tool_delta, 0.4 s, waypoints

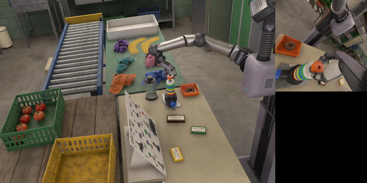R 116 898 1463, 0 100 0, 86 0 -51, 32, tips 12 17 105, 20 61 105, 5 61 105, -8 36 47. Base. Camera 1093, -6 56 83, 99 10 0

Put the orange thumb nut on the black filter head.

R499501515500500500484t501515497i499494499m500492498r500500500 B500500500
